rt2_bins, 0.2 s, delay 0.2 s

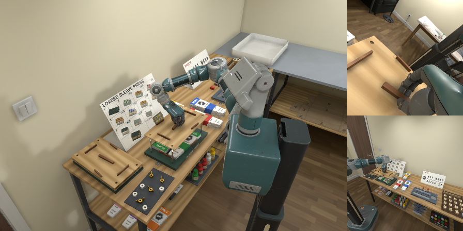R 380 -359 162, -3 1 -100, -97 23 3, 7, tips 16 37 123, 24 59 125, 6 58 125, -10 43 56, -22 42 50. Base. Camera 128 706 1062, 20 -77 -61, -97 -24 0

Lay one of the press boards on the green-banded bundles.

0 127 128 123 128 128 128 255 128 128 128 128 128 128 128 128 128 128 128 128 128 128 128 128 128 128
